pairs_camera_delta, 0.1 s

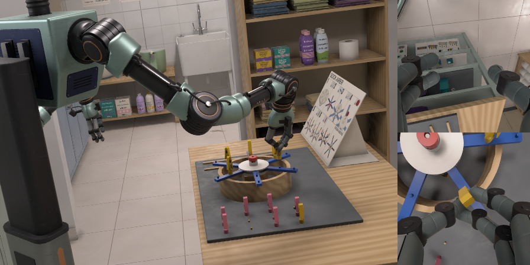R 260 43 1801, 2 81 58, 87 -30 40, 0, tips 0 -6 143, 12 14 146, -12 -3 143. L -388 5 2179, 27 84 47, 2 -49 87, 54, tips 0 36 145, 12 -35 147, -12 -35 146. Base. Camera 789, -12 -95 -30

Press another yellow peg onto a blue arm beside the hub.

R: position x=+5 y=+4 z=+10 rotation rx=+0.3 ry=+1.1 rz=+0.1 thumb thumb_x=+0 thumb_y=+24 thumb_z=-15 index index_x=+0 index_y=-26 index_z=-13 middle middle_x=+0 middle_y=-15 middle_z=-9 | L: position x=+0 y=+0 z=+0 grip=+1 thumb thumb_x=+0 thumb_y=+0 thumb_z=+0 index index_x=+0 index_y=+0 index_z=+0 middle middle_x=+0 middle_y=+0 middle_z=+0 | base forward=+0 left=+0 turn_left=+0.0
